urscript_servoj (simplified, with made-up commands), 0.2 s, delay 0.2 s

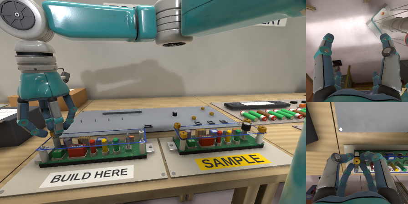R joints 85 36 -75 88 89 -86 -118, 485 -97 914, 0 0 -100, -99 -12 0, 25, tips 0 -19 123, 19 0 123, 0 19 123, -19 0 123. L joints 87 103 -51 119 -58 108 -46, 311 398 1148, 0 0 -100, 0 -100 0, 126, tips 0 73 123, 73 0 123, 0 -73 123, -73 0 123. Torso joints 419. Base. Head -46 17. Camera 142 -67 1057, 67 -69 -29, -72 -70 0
right: servoj([1.4802, 0.6308, -1.3090, 1.5349, 1.5555, -1.5042, -2.0647])
right: rq_move(205)
right: set_thumb([0.000, -0.019, 0.123])
right: set_index([0.019, 0.000, 0.123])
right: set_middle([0.000, 0.019, 0.123])
right: set_ring([-0.019, 0.000, 0.123])
left: servoj([1.5158, 1.7891, -0.8954, 2.0707, -1.0206, 1.8865, -0.8031])
left: rq_move(0)
left: set_thumb([0.000, 0.073, 0.123])
left: set_index([0.073, 0.000, 0.123])
left: set_middle([0.000, -0.073, 0.123])
left: set_ring([-0.073, 0.000, 0.123])
set_torso([0.419])
set_base([0.000, 0.000, 0.0000])
set_head([-0.7988, 0.2968])

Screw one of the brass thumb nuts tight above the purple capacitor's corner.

right: servoj([1.4824, 0.6295, -1.3227, 1.5344, 1.5551, -1.4921, -2.7025])
right: rq_move(234)
right: set_thumb([0.000, -0.011, 0.123])
right: set_index([0.013, 0.000, 0.123])
right: set_middle([0.000, 0.012, 0.123])
right: set_ring([-0.013, 0.000, 0.123])
left: servoj([1.5173, 1.7886, -0.8945, 2.0695, -1.0196, 1.8887, -0.8026])
set_base([0.000, 0.000, 0.0002])
